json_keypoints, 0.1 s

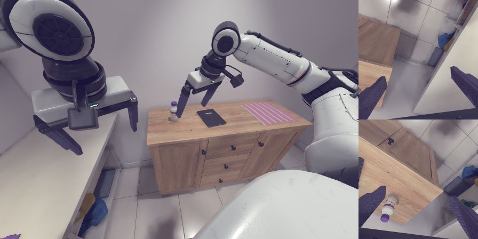R 445 -361 297, 37 0 -93, 0 100 0, 128. L 445 -50 322, 38 0 -93, 0 100 0, 128. Base. Head -38 36. Camera 138 -54 553, 64 -50 -59, -62 -79 0
{"right": {"points": [399.8, -360.6, 407.8, 444.4, -434.9, 296.7, 445.0, -286.9, 296.4]}, "left": {"points": [399.5, -50.1, 432.7, 444.6, 23.7, 321.4, 444.7, -124.3, 321.7]}, "base": [0.0, 0.0, 0.000], "head": [-0.663, 0.630]}

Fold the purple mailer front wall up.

{"right": {"points": [400.8, -359.8, 407.4, 445.5, -434.2, 296.3, 446.0, -286.2, 296.0]}, "left": {"points": [400.1, -49.6, 432.5, 445.2, 24.1, 321.2, 445.3, -123.8, 321.5]}, "base": [-1.3, 0.0, 0.040], "head": [-0.662, 0.629]}
